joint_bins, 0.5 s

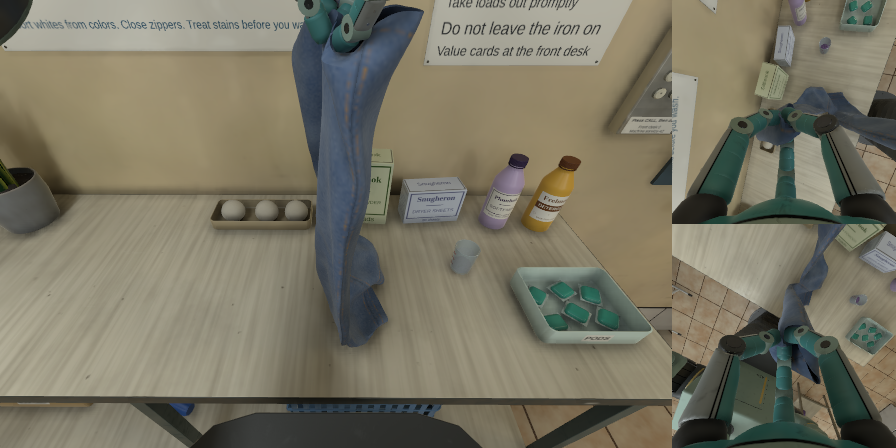R joints 140 14 -83 81 -98 128 -59, 387 -2 1404, 19 14 -97, 1 -99 -14, 2, tips 0 -11 145, 9 1 147, -6 4 147. L joints 127 9 -85 49 -100 108 -127, 595 -3 1404, 35 -40 -85, -77 -64 -1, 2, tips 0 5 146, 3 -8 146, -14 -3 144. Torso joints 407. Base. Head 0 42. Camera 110 0 1449, 74 0 -67, 0 -100 0

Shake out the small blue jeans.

124 125 131 125 122 116 141 70 128 128 128 128 128 128 128 128 128 125 135 133 123 139 139 125 65 128 128 128 128 128 128 128 128 128 128 128 128 128 128 128
